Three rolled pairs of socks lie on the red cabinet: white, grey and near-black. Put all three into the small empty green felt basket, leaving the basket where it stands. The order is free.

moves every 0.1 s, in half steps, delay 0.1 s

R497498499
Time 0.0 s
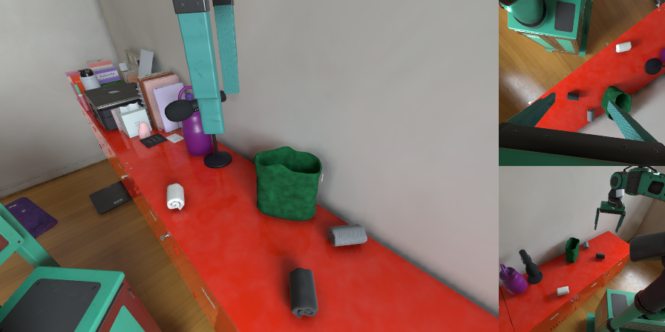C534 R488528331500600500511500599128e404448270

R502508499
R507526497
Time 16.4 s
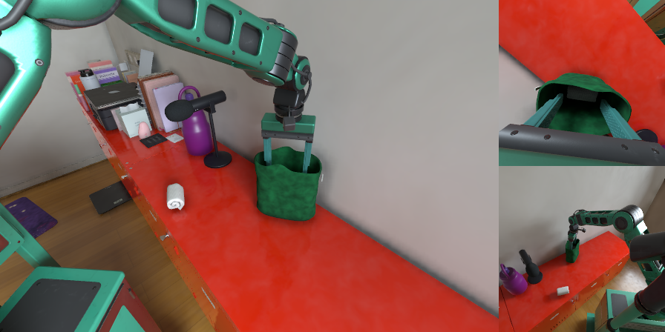C534 R521599388501600504405500530092e450485322

R443410507498510501500
R398442514499520503500
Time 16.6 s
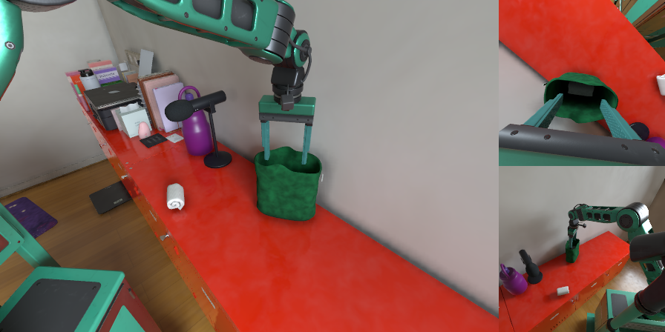C534 R519588388501600504405500531092e447481320

R370468518499528503500
R365490518498532501500
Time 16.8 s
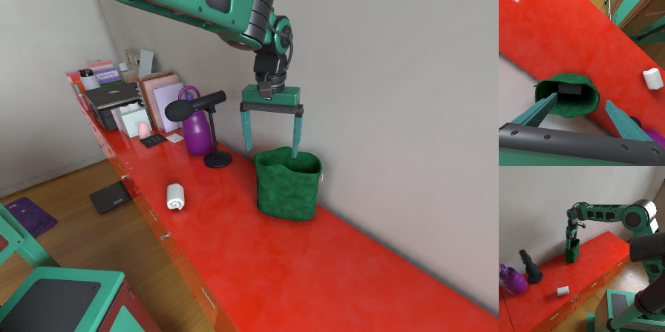C534 R507583389500600504408499539128e441475317

R363506519496536501500
R363514519496540501500
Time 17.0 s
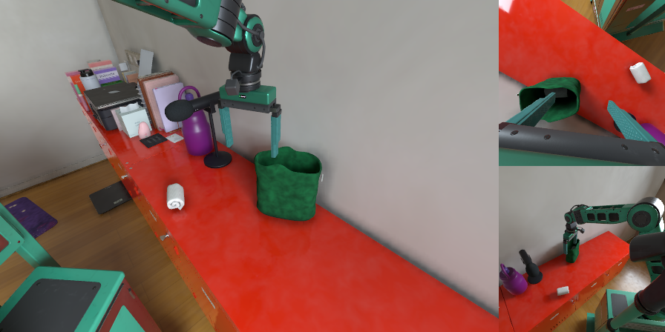C534 R493583391501600503413499550128e434470315

R366522520498542501500
R368528519498544501500
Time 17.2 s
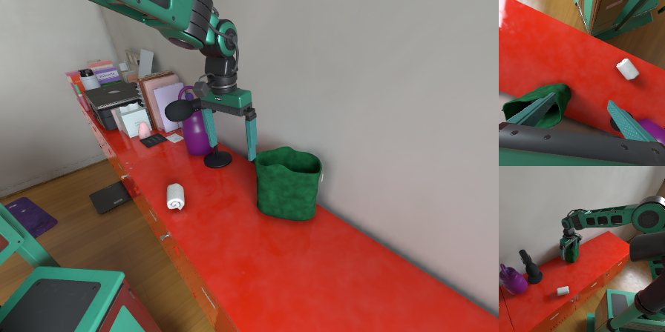C534 R483584393501600502420499559128e429468315

R374534517499544503500
R374542519499542503500e486506518
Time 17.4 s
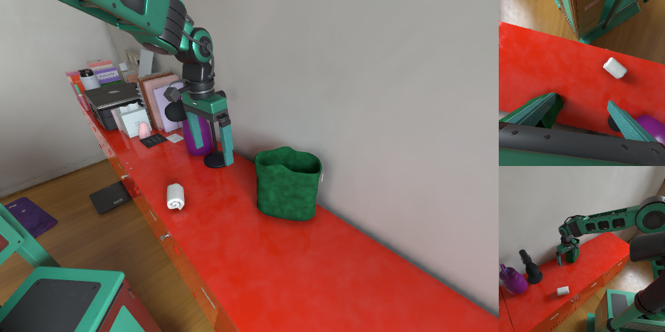C534 R466588396501600501433500574128e425466314

R376550518498542501500
R378562517498540501500
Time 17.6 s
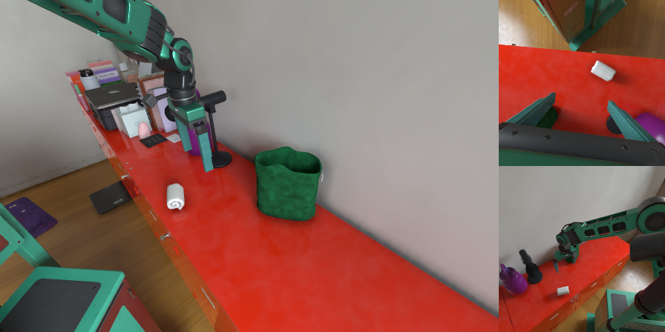C534 R453593397500600501446500584128e422466316

R396574514498536501500
R406586513499532503500
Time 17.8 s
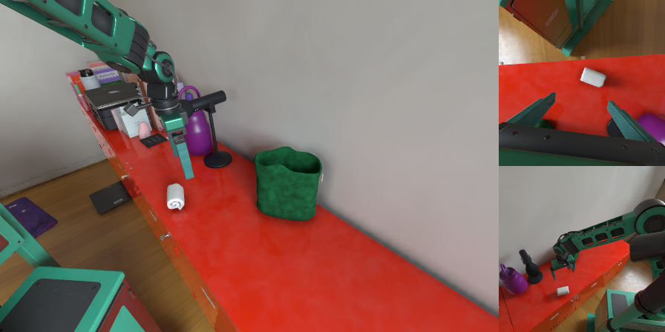C534 R441600399500600500458500591128e419467319

R436582507500522500500
R461572504500516500500
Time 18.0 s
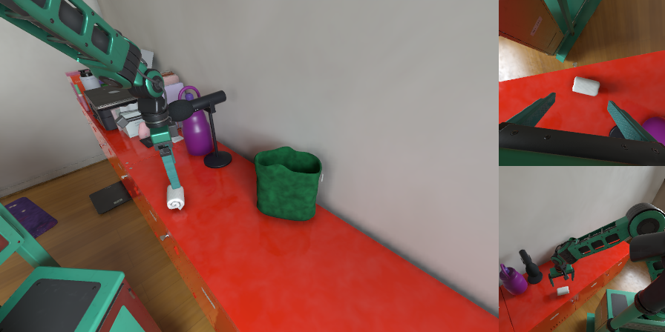C534 R432609400500600499468501595128e419470324

R482548503
R494524502501504502500
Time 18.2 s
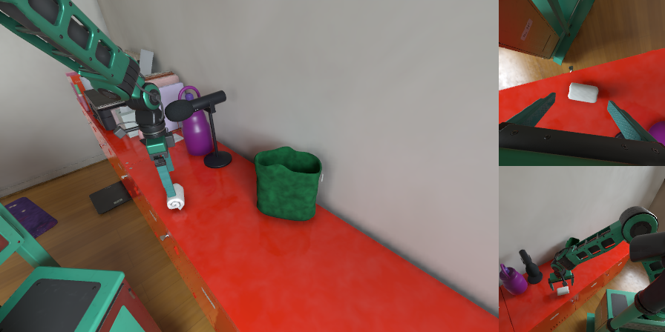C534 R429617401500600499473501596128e419474328

hold
hold
